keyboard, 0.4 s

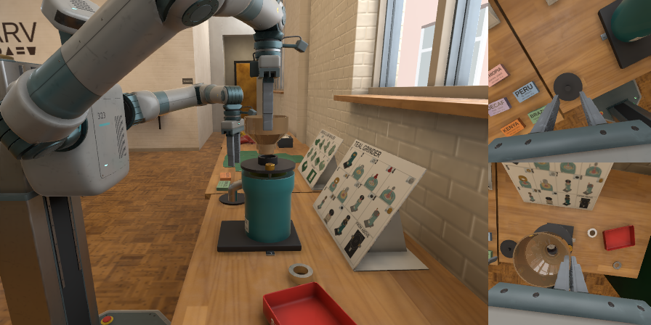R 60 92 762, 0 100 0, -1 0 -100, 4. L -44 280 1139, 1 100 -1, -33 0 -94, 50. Base. Camera 449, 0 24 97, 100 2 0

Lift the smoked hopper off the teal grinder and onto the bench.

R> a48 r5 s77 x4 L> d21 r77 s48 e15 x15
